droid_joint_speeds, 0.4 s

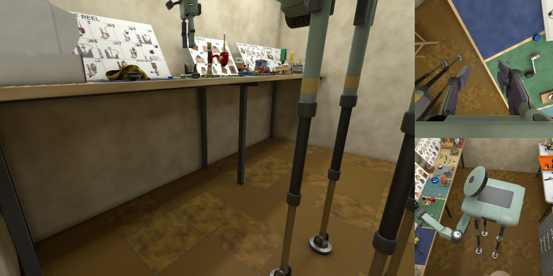R joints -99 104 74 114 70 99 -92, 552 265 921, 0 0 -100, 95 -30 0, 57. Torso joints 586. Base. Camera -223 732 802, 78 -55 -30, -58 -81 -2

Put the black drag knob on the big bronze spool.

[-0.20, -0.01, 0.24, -0.43, 0.15, -0.09, 0.68, 0.52, -0.002, 0.000, 0.000, 0.000]
